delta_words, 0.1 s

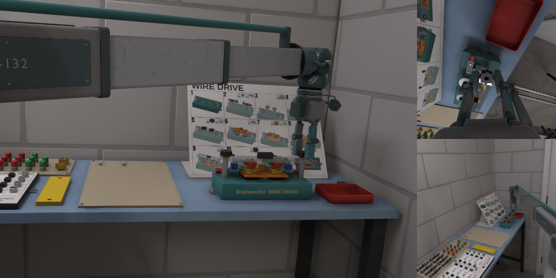R 259 220 1072, 0 100 0, 53 0 -85, 31. Base. Camera 331, 1 19 98, 100 -6 0

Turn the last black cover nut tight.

R right 0 cw 4 close 31
